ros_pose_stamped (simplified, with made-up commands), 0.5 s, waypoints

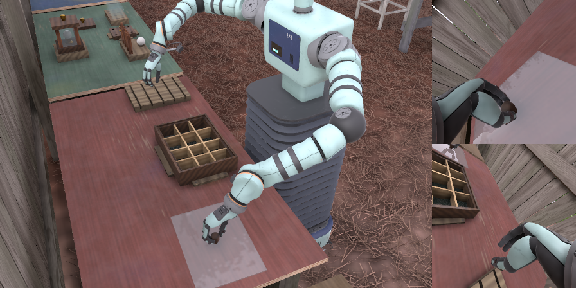R 489 -290 151, 0 0 -100, 90 43 0, 21, tips 13 22 104, 18 56 105, 4 56 105. L 582 419 34, 0 0 -100, -100 0 0, 17, tips 14 -24 104, 18 -55 106, 3 -53 105. Base. Camera 912 1065 922, -36 -70 -61, -89 46 0
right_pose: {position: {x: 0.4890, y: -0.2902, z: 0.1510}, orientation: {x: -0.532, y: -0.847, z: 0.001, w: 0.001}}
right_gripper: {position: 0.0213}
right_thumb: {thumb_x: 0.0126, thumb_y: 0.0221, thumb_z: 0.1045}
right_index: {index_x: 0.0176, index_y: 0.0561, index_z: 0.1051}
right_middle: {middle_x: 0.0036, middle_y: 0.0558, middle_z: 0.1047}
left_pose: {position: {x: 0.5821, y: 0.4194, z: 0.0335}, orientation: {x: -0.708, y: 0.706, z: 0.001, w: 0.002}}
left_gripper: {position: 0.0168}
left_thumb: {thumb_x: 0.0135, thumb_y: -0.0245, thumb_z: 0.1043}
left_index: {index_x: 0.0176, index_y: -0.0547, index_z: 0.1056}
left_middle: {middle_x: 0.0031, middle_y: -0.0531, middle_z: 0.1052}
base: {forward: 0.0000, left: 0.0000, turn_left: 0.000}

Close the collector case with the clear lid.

right_pose: {position: {x: 0.4886, y: -0.2901, z: 0.1515}, orientation: {x: -0.532, y: -0.847, z: 0.001, w: 0.000}}
right_gripper: {position: 0.0210}
right_thumb: {thumb_x: 0.0127, thumb_y: 0.0217, thumb_z: 0.1039}
right_index: {index_x: 0.0170, index_y: 0.0556, index_z: 0.1052}
right_middle: {middle_x: 0.0037, middle_y: 0.0559, middle_z: 0.1047}
left_pose: {position: {x: 0.5706, y: 0.3807, z: 0.1194}, orientation: {x: -0.712, y: 0.702, z: 0.000, w: 0.003}}
left_gripper: {position: 0.0019}
left_thumb: {thumb_x: 0.0165, thumb_y: -0.0466, thumb_z: 0.0961}
left_index: {index_x: 0.0171, index_y: -0.0422, index_z: 0.1013}
left_middle: {middle_x: 0.0043, middle_y: -0.0450, middle_z: 0.1020}
